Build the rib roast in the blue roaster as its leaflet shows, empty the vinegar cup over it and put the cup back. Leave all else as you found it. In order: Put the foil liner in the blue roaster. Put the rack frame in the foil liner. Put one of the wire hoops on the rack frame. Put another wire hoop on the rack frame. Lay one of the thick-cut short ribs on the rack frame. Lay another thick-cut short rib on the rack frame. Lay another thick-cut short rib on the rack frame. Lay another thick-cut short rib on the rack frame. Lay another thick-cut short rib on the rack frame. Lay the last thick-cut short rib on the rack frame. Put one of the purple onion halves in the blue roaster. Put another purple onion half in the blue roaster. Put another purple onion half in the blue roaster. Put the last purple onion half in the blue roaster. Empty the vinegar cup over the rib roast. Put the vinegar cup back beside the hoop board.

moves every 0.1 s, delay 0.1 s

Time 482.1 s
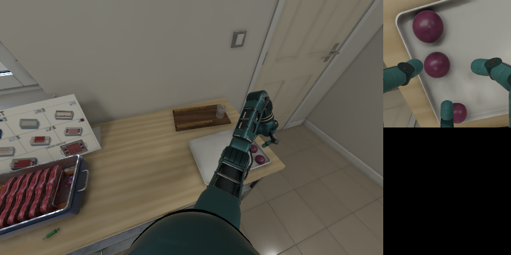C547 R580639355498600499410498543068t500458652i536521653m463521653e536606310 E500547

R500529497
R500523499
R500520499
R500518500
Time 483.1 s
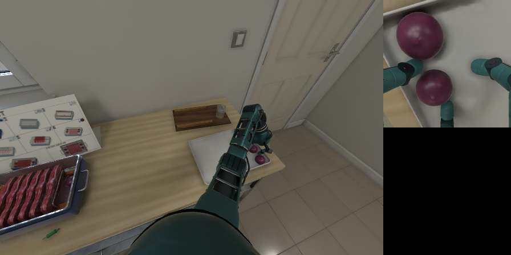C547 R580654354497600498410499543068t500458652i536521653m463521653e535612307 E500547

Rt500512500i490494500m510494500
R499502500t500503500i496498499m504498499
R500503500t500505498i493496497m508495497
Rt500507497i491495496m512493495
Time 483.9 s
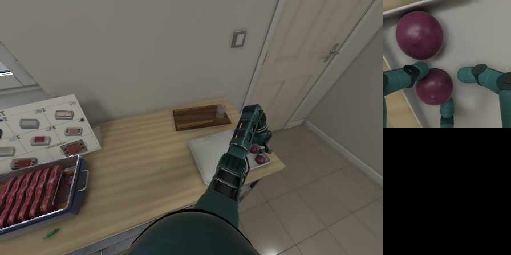C547 R580655355498600498410499543045t500465652i520511649m469518652e535612307 E500547

R500498500
R499488500
R500477500
R500473500
R500475500
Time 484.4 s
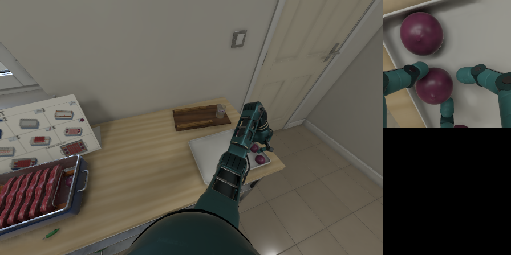C547 R580650354497600498410499543045t500465652i519511649m470517652e535610307 E500547

R500485500
hold
hold
Ri506503502
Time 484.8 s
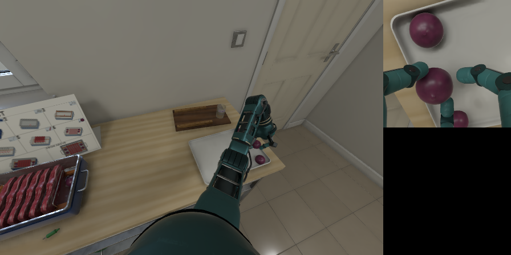C547 R580643354497600498410499543045t500465652i519511649m470517652e536608309 E500547

hold
Ri506503502
Ri506503502
Ri506503502
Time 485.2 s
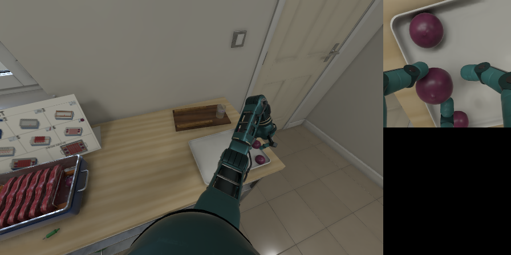C547 R580643354497600498410499543049t500465652i525514651m470517652e536608309 E500547

Ri506503502
Ri506503502
Ri506503501
Ri506504501
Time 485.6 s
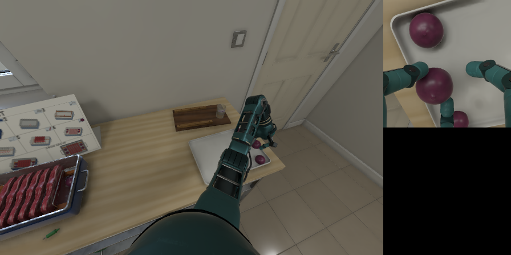C547 R580643354497600498410499543054t500465652i532518653m470517652e536608309 E500547

Ri506504501
Ri506504501
hold
R499497500500499499500i520511500
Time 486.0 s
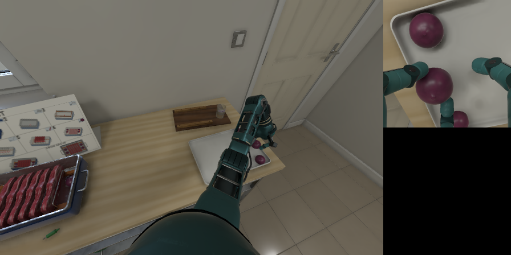C547 R580643354497600498410499543059t500465652i539522654m470517652e536608309 E500547

R496484499502496497500i520511499
R491471499504492494500i520512498
R475471498505486492500i520511495
R459479497505481492500i520511494
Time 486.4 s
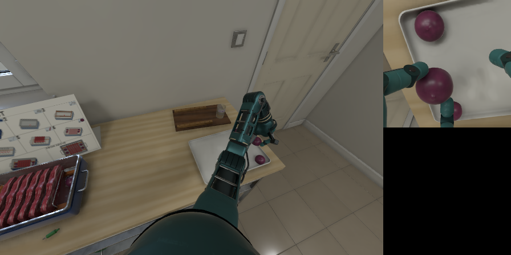C547 R577635354504600502406503535075t500465652i559534654m470517652e534610308 E500547

R449490496505478493500i519511493
R446497496504478495500
R446500495503478495500
R446501494502479496500
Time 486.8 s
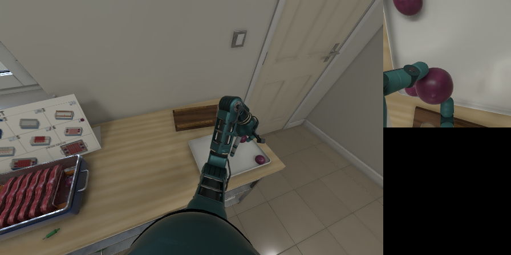C547 R556631353512599512401511505091t500465652i580546647m470517652e521622304 E500547

R446501494502480496500
R446501494502480497500
R447500493502481498500
R447500492502482498500
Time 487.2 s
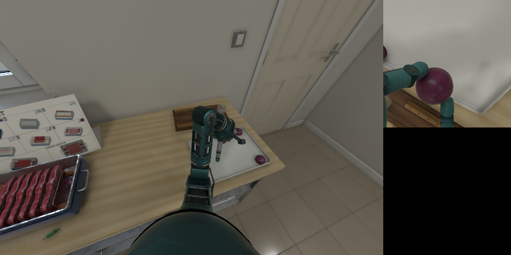C547 R536631351513597518404517479092t500465652i581547646m470517652e507631298 E500547

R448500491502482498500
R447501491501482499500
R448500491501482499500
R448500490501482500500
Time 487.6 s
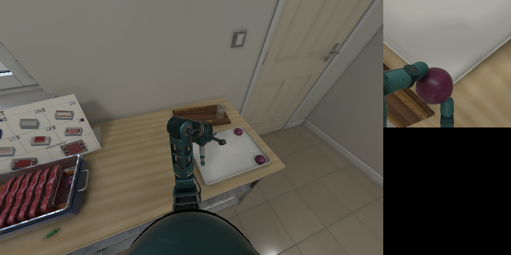C547 R510631347510596525415522452092t500465652i581547646m470517652e496636291 E500547

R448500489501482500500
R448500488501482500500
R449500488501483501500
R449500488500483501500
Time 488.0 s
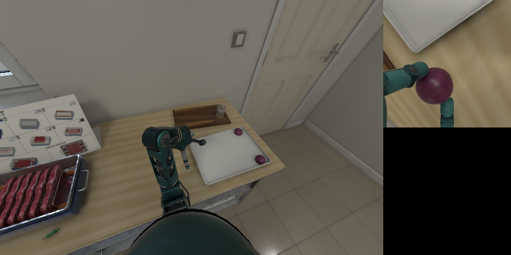C547 R488631342504596529431524432092t500465652i581547646m470517652e486638285 E500547

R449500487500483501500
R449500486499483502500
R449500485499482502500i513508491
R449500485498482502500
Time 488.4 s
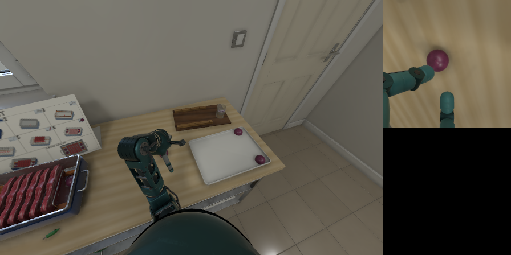C547 R466631336496596528450523416079t500473650i581547646m480511649e477639280 E500547

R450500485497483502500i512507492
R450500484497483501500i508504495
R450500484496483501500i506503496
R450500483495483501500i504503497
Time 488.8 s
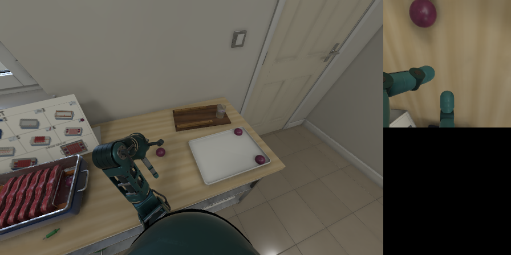C547 R444631329488597523473519406090t500474650i596556636m481511649e469637277 E500547

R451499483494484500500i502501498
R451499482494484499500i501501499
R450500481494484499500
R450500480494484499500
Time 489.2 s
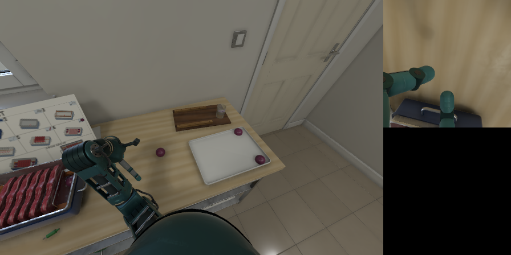C547 R422631321485598511497510401092t500474650i599557634m481511649e460632276 E500547

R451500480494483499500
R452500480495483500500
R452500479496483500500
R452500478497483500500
